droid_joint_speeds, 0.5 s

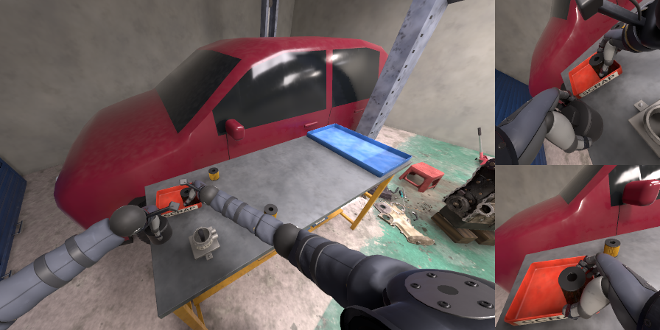R joints 43 3 -45 61 7 -41 84, 717 36 66, 29 60 -74, 92 -39 4, 76, tips 15 2 124, 21 94 126, 4 92 126, -12 88 122, -28 90 109. L joints 56 40 -71 108 30 -81 70, 558 149 109, 0 0 -100, -100 -10 0, 69, tips 16 -6 125, 21 -89 125, 4 -90 125, -12 -84 121, -28 -85 109. Torso joints 782. Base. Camera 130 -31 656, 73 -29 -62, -36 -93 0

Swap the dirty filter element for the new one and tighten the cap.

[-0.02, 0.07, 0.02, 0.15, 0.05, -0.10, -0.02, 0.23, 0.000, 0.002, 0.000, 0.000, -0.008, 0.000, 0.000, -0.003, -0.001, 0.000, 0.000, 0.000, 0.000, 0.000, 0.000, 0.00, 0.00, 0.00, 0.00, 0.00, -0.01, 0.00, 0.44, 0.000, 0.000, 0.000, 0.000, 0.000, 0.000, 0.000, 0.000, 0.000, 0.000, 0.000, 0.000, 0.000, 0.000, 0.000, 0.000, 0.000, 0.000, 0.000]
